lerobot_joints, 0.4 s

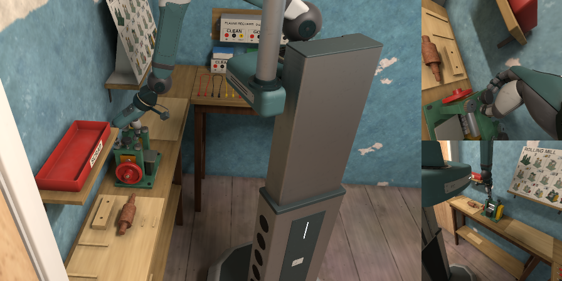R joints -74 55 113 -27 -22, 205 510 190, 23 1 -97, -2 100 1, 39, tips 15 20 124, 24 74 125, 7 74 125. Torso joints 936. Base. Camera -802 640 890, 75 -32 -58, -38 -93 2
{"j1.pos": -73.9, "j2.pos": 54.8, "j3.pos": 113.1, "j4.pos": -27.3, "j5.pos": -21.7, "grip.pos": 41, "thumb_x.pos": 14.7, "thumb_y.pos": 19.6, "thumb_z.pos": 124.0, "index_x.pos": 23.7, "index_y.pos": 73.7, "index_z.pos": 125.3, "middle_x.pos": 6.7, "middle_y.pos": 74.1, "middle_z.pos": 124.9, "t1.pos": 935.5, "forward.pos": 0.0, "left.pos": 0.0, "turn_left.pos": 0.0}

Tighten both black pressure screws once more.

{"j1.pos": -75.0, "j2.pos": 55.4, "j3.pos": 114.8, "j4.pos": -32.7, "j5.pos": -34.4, "grip.pos": 41, "thumb_x.pos": 14.2, "thumb_y.pos": 19.5, "thumb_z.pos": 124.1, "index_x.pos": 23.7, "index_y.pos": 73.6, "index_z.pos": 125.3, "middle_x.pos": 6.7, "middle_y.pos": 74.1, "middle_z.pos": 124.9, "t1.pos": 935.5, "forward.pos": -0.1, "left.pos": 0.0, "turn_left.pos": 0.0}
